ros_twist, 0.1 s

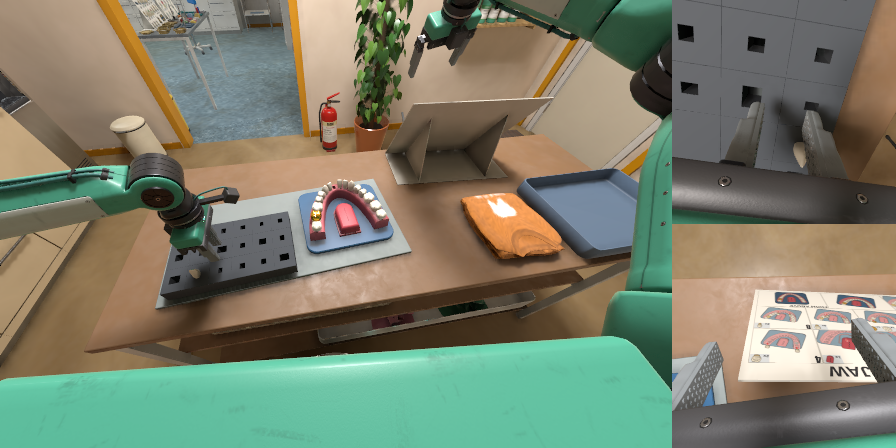R 821 -307 341, 42 -4 -91, 23 -96 15, 110. L 430 264 97, 1 -1 -100, -99 -16 -1, 33. Base. Camera 131 -4 546, 62 -4 -78, -6 -100 0

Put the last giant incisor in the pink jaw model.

right_twist: {linear: {x: -0.002, y: 0.003, z: 0.003}, angular: {x: 0.00, y: 0.00, z: 0.00}}
right_gripper: {position: 0.110}
left_twist: {linear: {x: -0.097, y: 0.136, z: -0.009}, angular: {x: 0.00, y: 0.00, z: 0.00}}
left_gripper: {position: 0.033}
cmd_vel: {linear: {x: 0.000, y: 0.000}, angular: {z: 0.00}}
